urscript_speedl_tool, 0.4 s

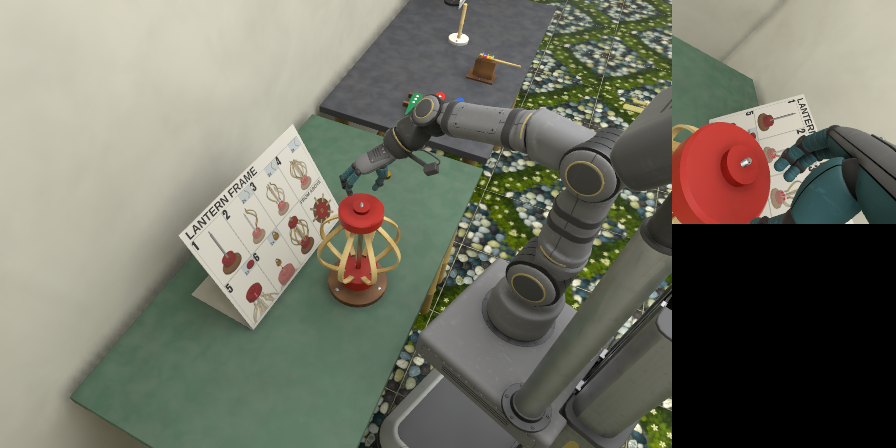R 56 758 734, -15 98 10, -96 -12 -24, 44, tips 12 11 104, 20 67 105, 5 68 105. Base. Camera 1066, 0 77 64, 100 0 0

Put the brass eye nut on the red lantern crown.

speedl(in_tool([-0.201, -0.061, 0.052, -0.23, -0.36, 0.34]), a=5)
rq_move(114)
set_thumb([0.000, 0.000, 0.000])
set_index([0.000, 0.000, 0.000])
set_middle([0.000, 0.000, 0.000])
set_base([0.000, 0.000, 0.000])
